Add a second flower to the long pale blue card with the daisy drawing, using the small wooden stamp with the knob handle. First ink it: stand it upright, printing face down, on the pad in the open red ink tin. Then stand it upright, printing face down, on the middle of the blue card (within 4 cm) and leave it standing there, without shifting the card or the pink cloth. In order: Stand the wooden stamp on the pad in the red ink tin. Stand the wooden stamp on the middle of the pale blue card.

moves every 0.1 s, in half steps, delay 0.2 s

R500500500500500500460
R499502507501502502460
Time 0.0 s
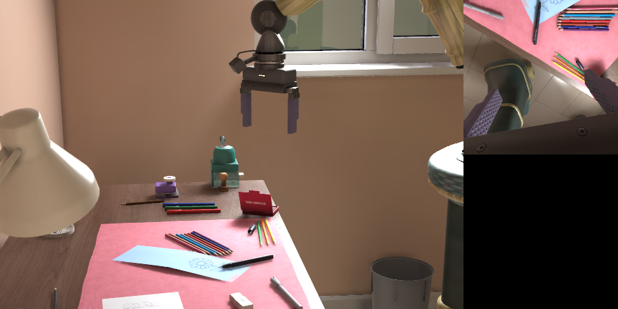C514 R520581626500600500423499564110e589485618

R496506520501506502460
R491514539501514506469
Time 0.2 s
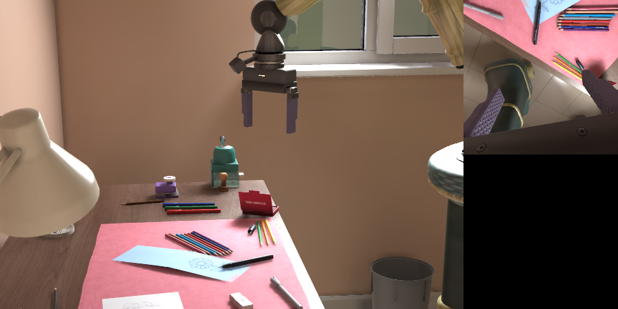C514 R520581626499600500423499564093e589485618

R483522556502522510500
R481526565503526512500
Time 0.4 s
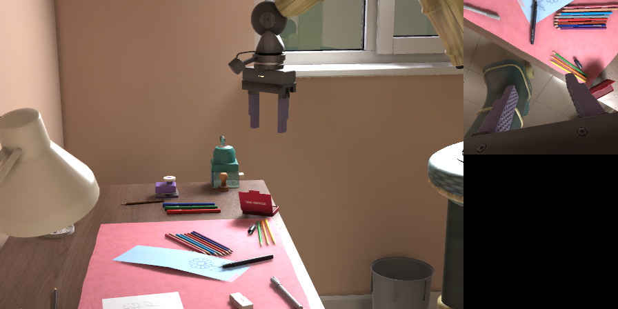C514 R520582629498600501425498566054e589485619

R482526567504530514500
R482524563504532514500
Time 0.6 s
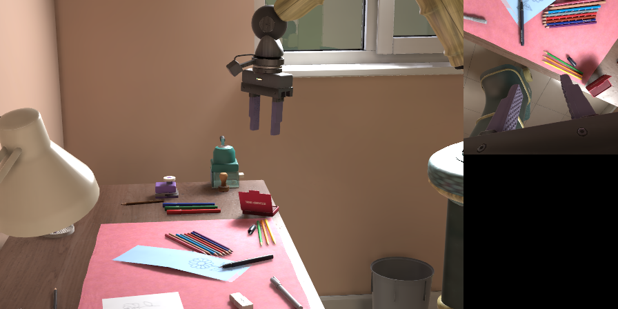C514 R518585635494600502432494573052e588486621

R483524560504532514500
R484522558505532515500
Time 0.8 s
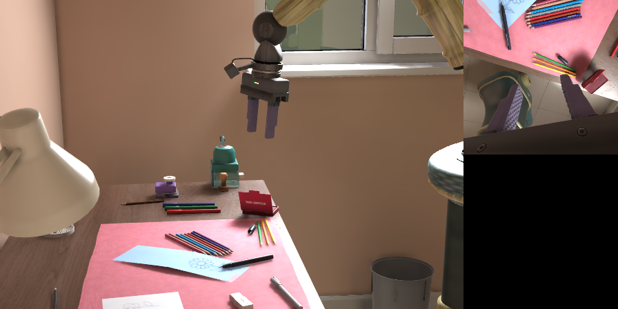C514 R516588643489599504441490580052e586487622

R485520555505532515500
R486518552504534514500
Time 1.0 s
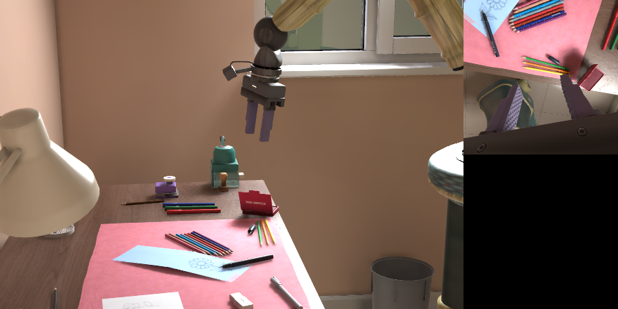C514 R514590649485599507452486587052e584488624

R485518550504534514500
R487518550504532514500
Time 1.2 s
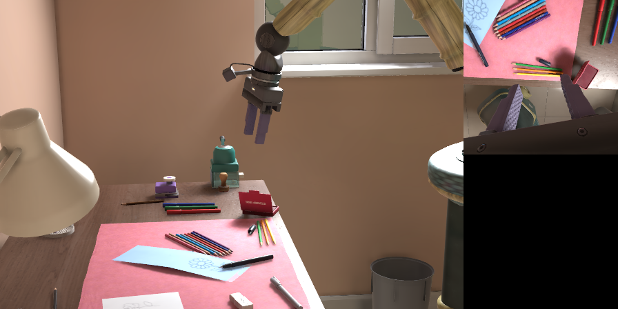C514 R512593655481597511464482592052e583489624

R489518549504530514500
R486516548505532515500
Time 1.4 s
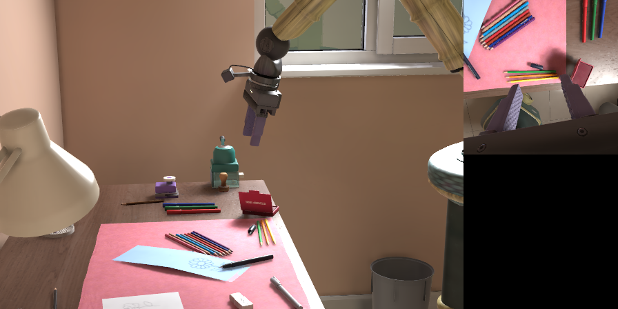C514 R511595661477596515477480595052e581490625

R486516548507532515500
R488516547506532513500
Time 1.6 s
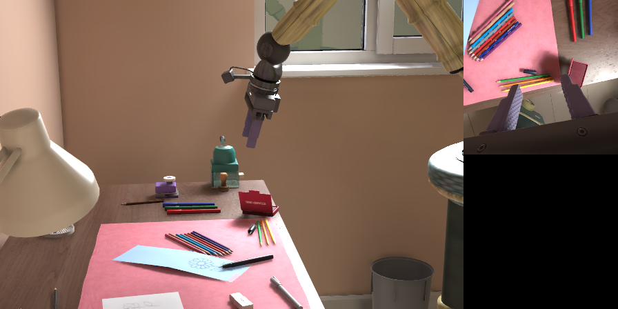C514 R509597666474595519490478597052e579492625

R488516547504532514500
R488516547504532514500
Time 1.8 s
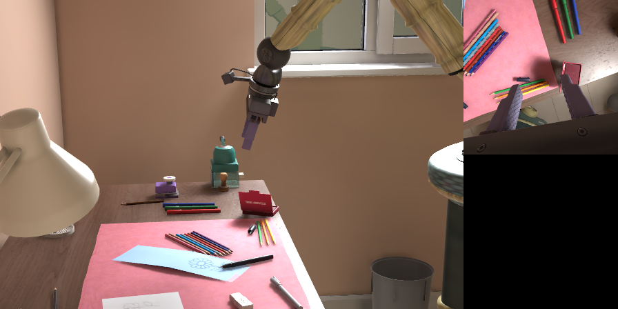C514 R508598671472593525503475597052e577493625

R490516546504532514500
R490516546505532515500
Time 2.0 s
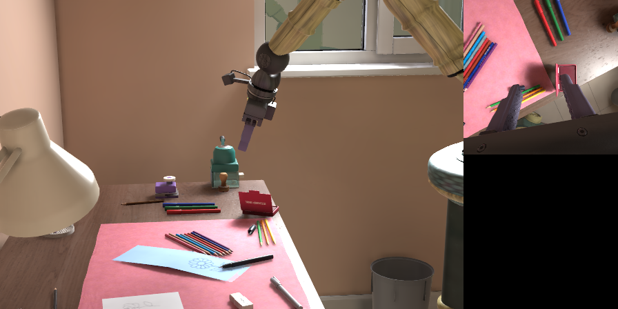C514 R507600677471591529516474595052e574496625

R490516546505532515500
R490516546504532514500
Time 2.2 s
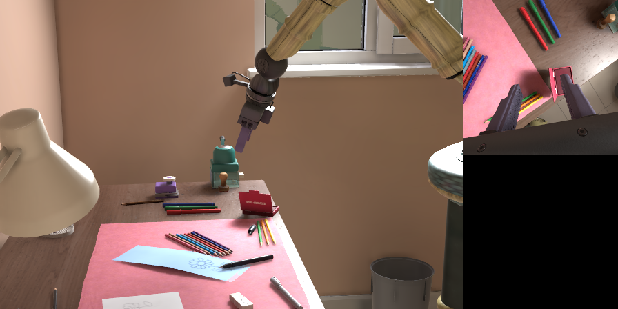C514 R505602682470589534529474592052e571498624

R489516549504532514500
R491516548504532514500
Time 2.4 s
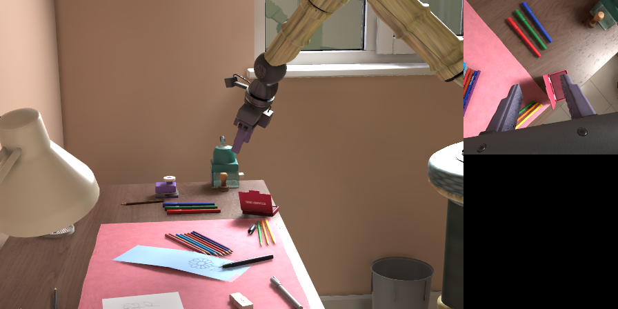C514 R504604687469587540542475587052e568501624

R491516548504532514500
R491516548504532514500
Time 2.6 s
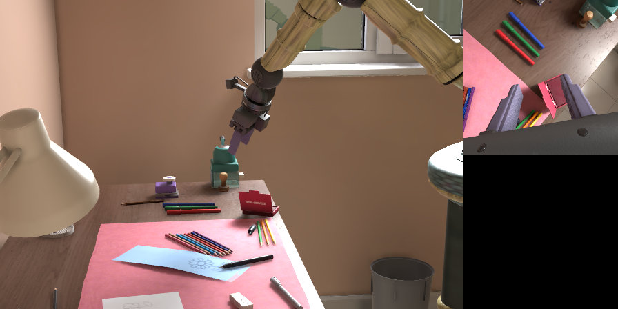C514 R503606692470584544553476581052e564505623

R491516548505532515500
R490518551507532515500
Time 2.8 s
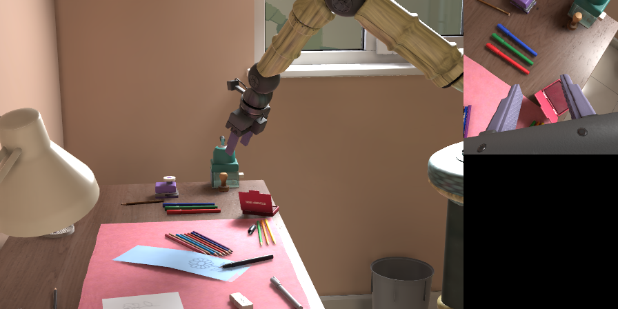C514 R502608697471582549564478574052e561509622

R490520551506532513500
R491520552504534514500
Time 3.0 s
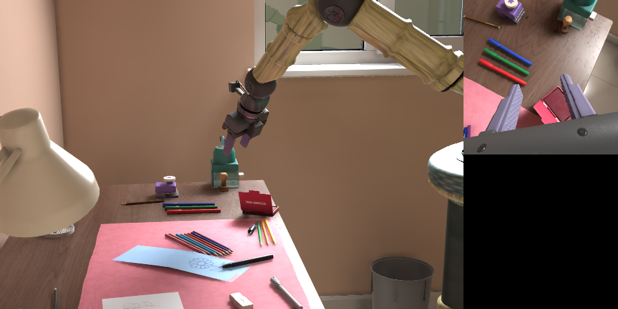C514 R501609703473580554574481565052e557514622

R492520556504532514500
R492522556504532514500
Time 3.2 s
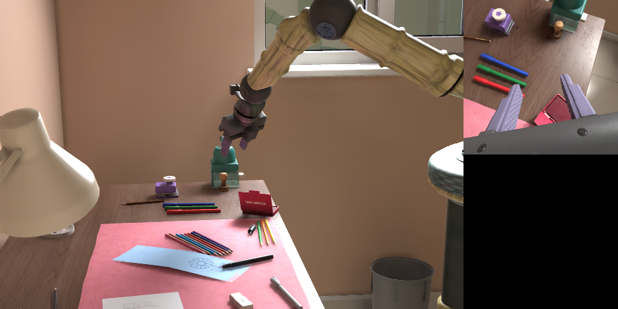C514 R500612709476578559582484555052e553521621

R490526561504532514500
R489528564504532514500
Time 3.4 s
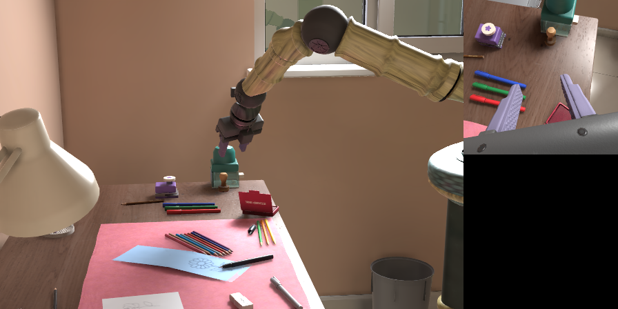C514 R499614715480576562589488544052e549528621

R490532570505532515500
R489538573506528513500
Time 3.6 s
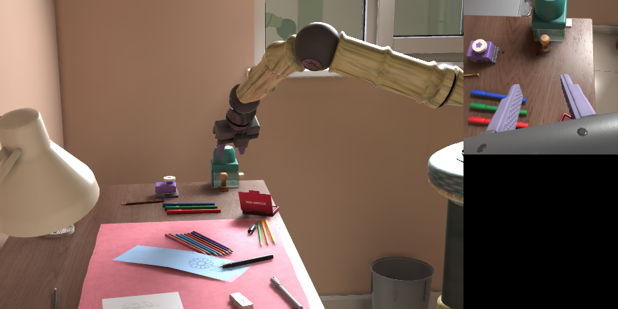C514 R498617722484574565594492532052e546537622

R489542577504522509500
R487542569502512505500
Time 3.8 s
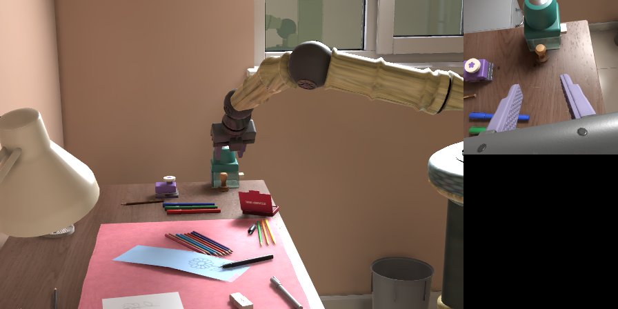C514 R497621729488572568598497520052e543547626

R491538557
R494526540
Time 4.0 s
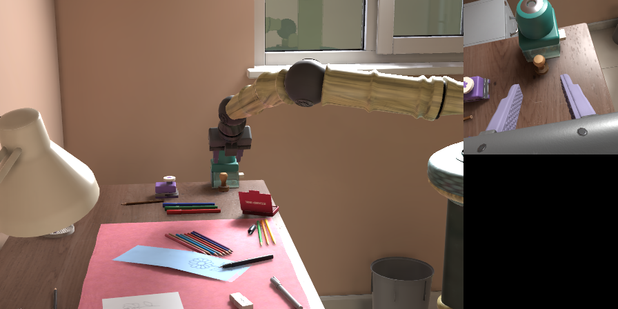C514 R495626738491571570599499513052e542557632

R497518523
R499510512
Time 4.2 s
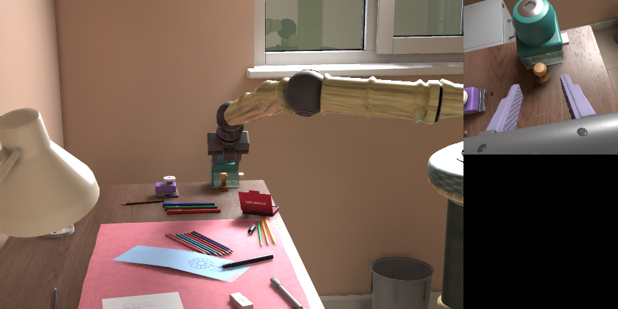C514 R494630743491571570599500513052e542563639

hold
hold
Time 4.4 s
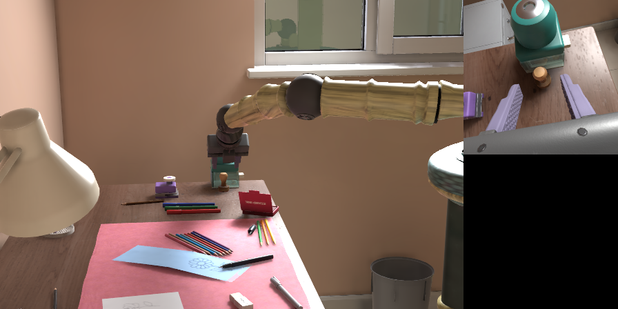C514 R494631745491571570599500513052e543566643

hold
hold
R499506507
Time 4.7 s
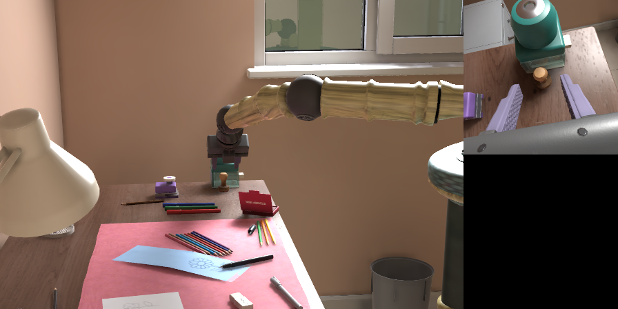C514 R494632745491571570599500513052e543566643

R496516515
R494530527
R492538532
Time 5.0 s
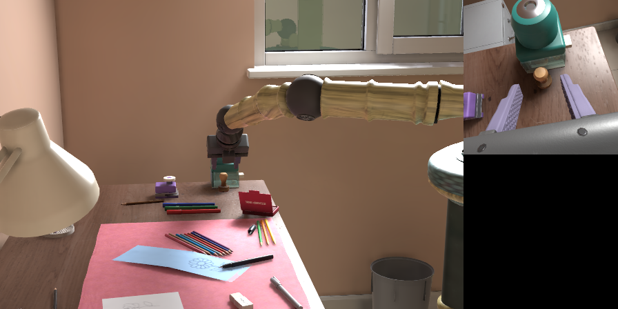C514 R494632746491571570599500513052e543567644

R495538533498502501500
R497530528
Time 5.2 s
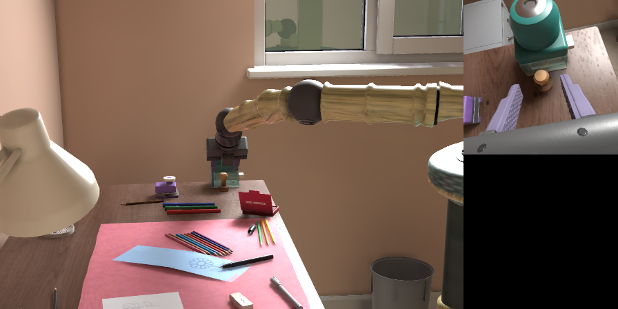C514 R493635748491571570599500513052e544571648

R497522519
R499512512
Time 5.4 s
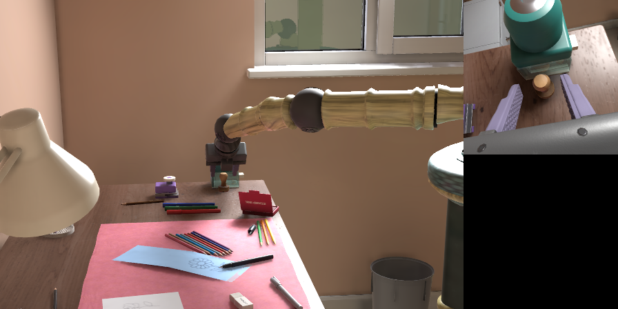C514 R493640752491571570599500512052e547576654

R500504504
hold
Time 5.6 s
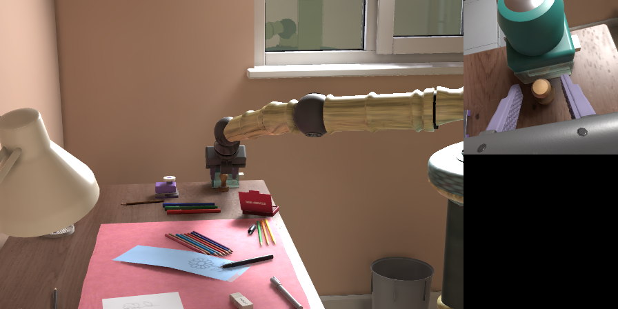C514 R492642754491571570599500512052e549580658

R500500500500500500460
R498500501500500500460
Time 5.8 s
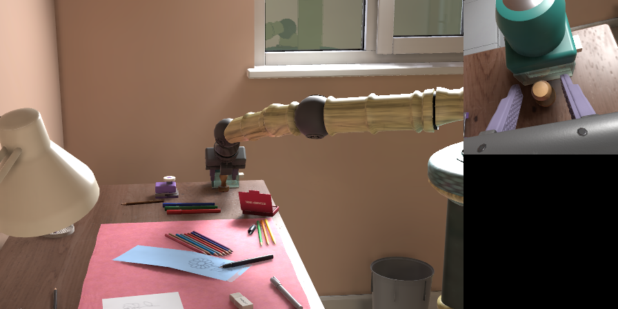C514 R492643755491571570599500512052e549580659

R500500500500500500463
hold
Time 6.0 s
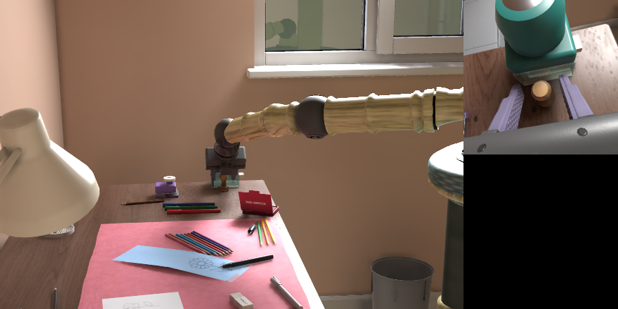C514 R492643755491571570599500512037e549580659

hold
hold
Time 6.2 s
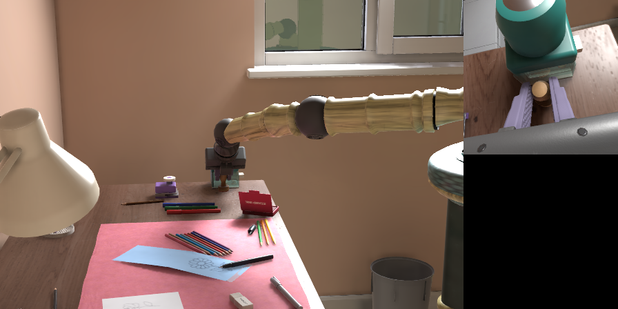C514 R492643755491571570599500512023e549581659

R500488500
R499474498500498500500
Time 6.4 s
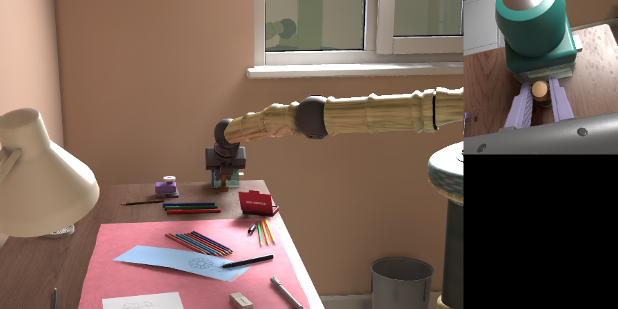C514 R492643755491571570599500512023e549580659

R503452492501490502500
R509440481501482502500
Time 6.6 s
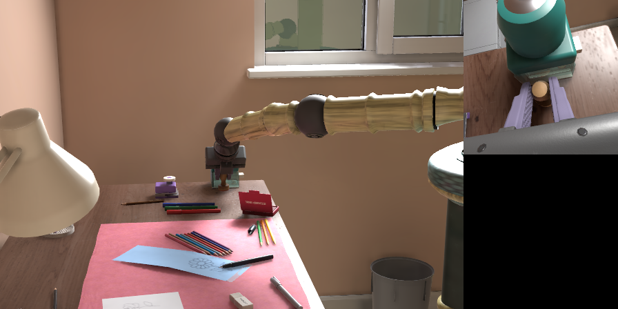C514 R492641755491571570599500513023e549580659

R515448465500476500500
R522468457499470498500
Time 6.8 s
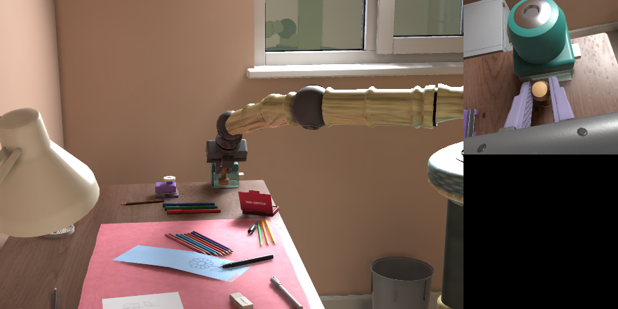C514 R493636754487571569598501518023e547574655

R524482456499466498500
R526490455499466498500
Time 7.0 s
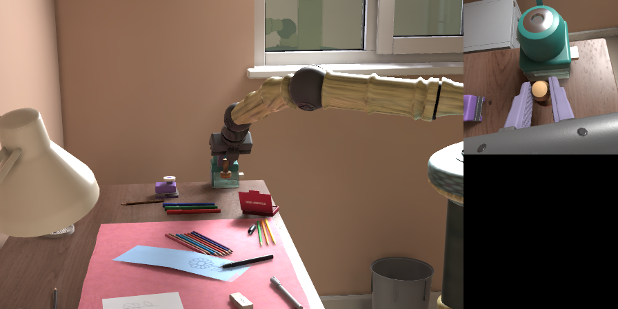C514 R494631750480571568596501527023e545562650

R520494452499466498500
R516496453500464500500
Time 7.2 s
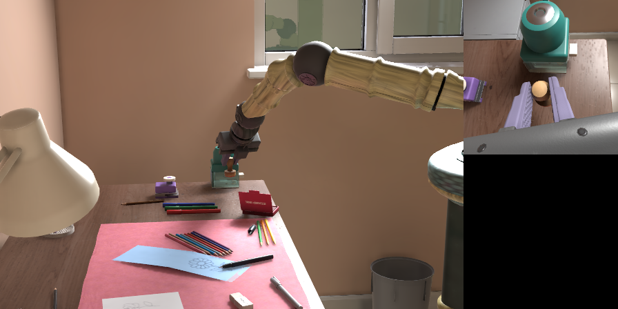C514 R498629745472571565592500539023e547549649

R515498456498464501500
R516498458498464501500
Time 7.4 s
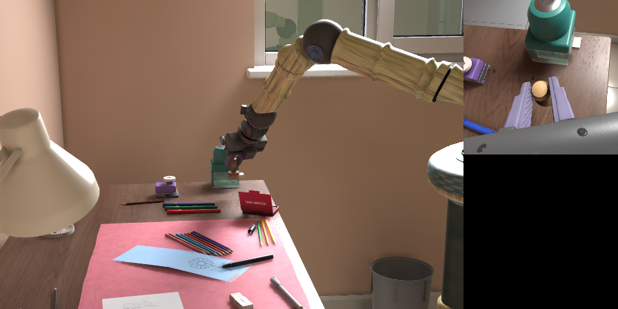C514 R500629740465571561586499551023e553537654

R517498460500464500500
R519500461500464500500
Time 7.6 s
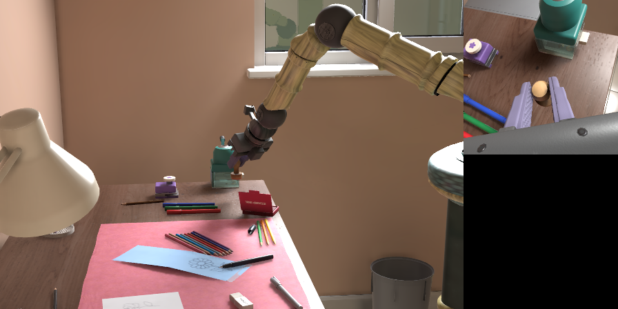C514 R501628735457571556579500562023e560529662

R522502462498466501500
R522502462498466501500
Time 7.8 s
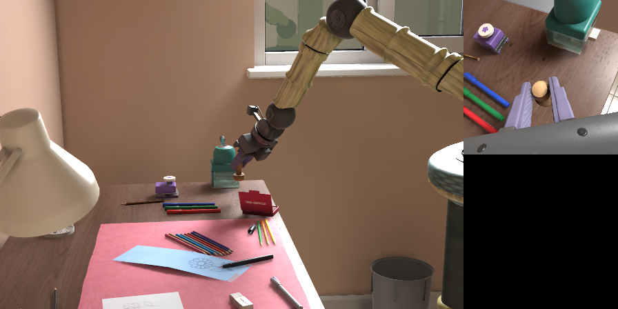C514 R503628730449570550570499572023e568524669

R521502460499466498500
R523504459499466498500
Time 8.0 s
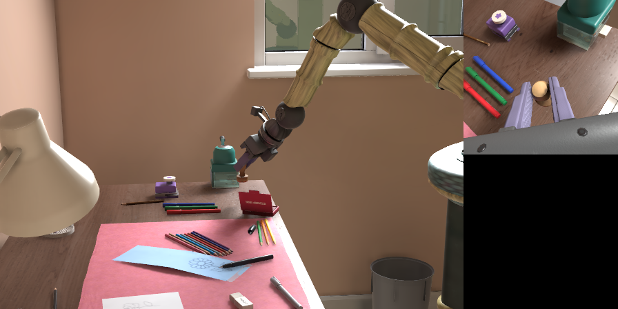C514 R505628726443570542560500580023e575522676

R524506456498466501500
R527506453498466501500e553502540
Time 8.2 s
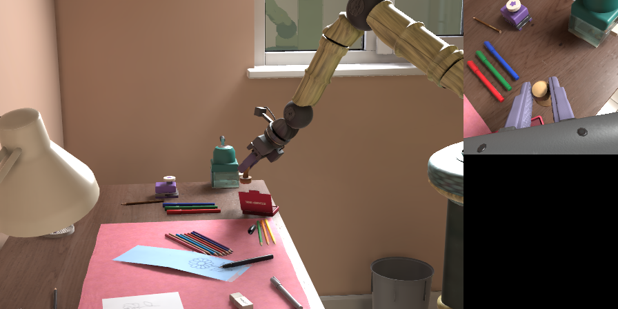C514 R508628721439571535549499587023e581520681

R531512451500466500500e538502527
R526518446500468500500e522504519
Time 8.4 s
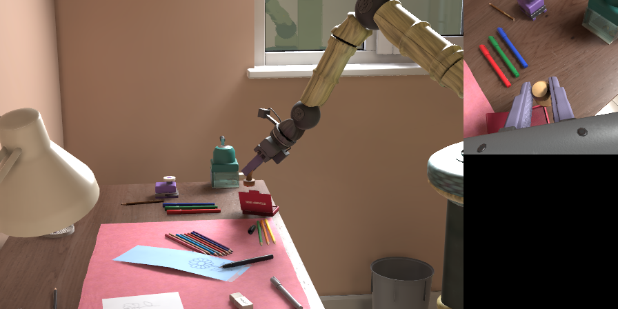C514 R510629716434571526537500593023e587520686

R522530455500478500500e500512509
R517540470499488498500e482518499
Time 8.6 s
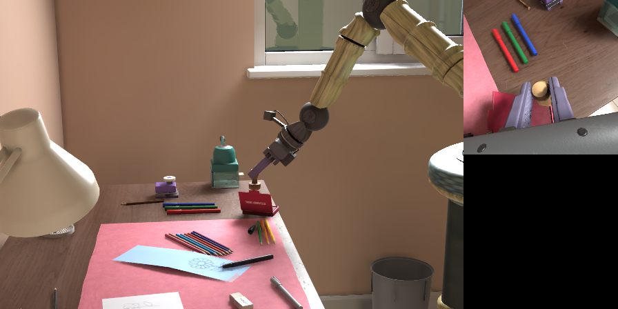C514 R513630710431571518525499597023e591520689

R508536483e476518495
R502522495e481514497
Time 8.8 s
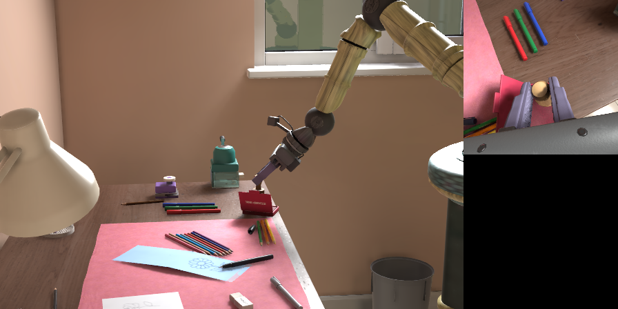C514 R516633705430571513518500598023e592521690

R501510502e490508498
Re496504500
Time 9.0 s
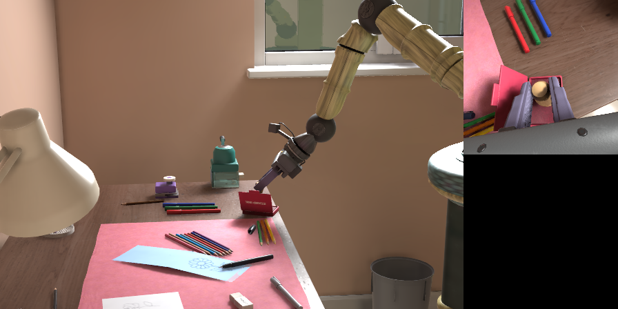C514 R516637704431571512516500599023e589523689

R500500500
hold
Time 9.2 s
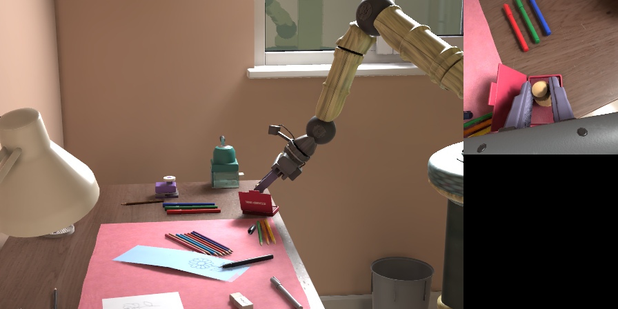C514 R516638704431571512517500599023e588524689

hold
R499504498
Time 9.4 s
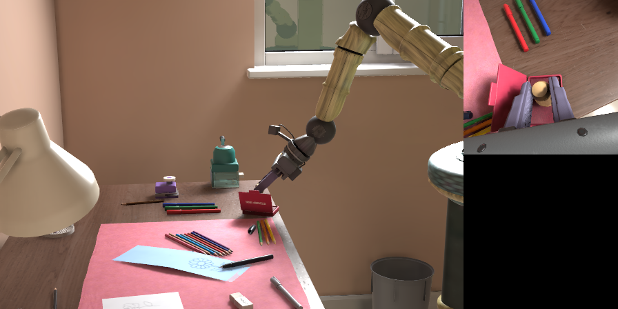C514 R516638704431571512517500599023e588524689

R499508498e489506494
R499510498e485506491
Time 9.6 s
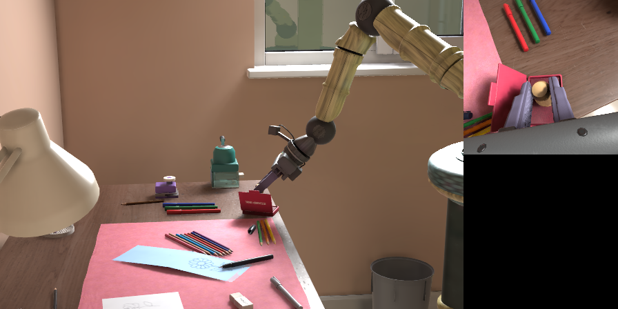C514 R516638704431571512517500599023e588524689

R499510498e482506490
R501508502e485504491
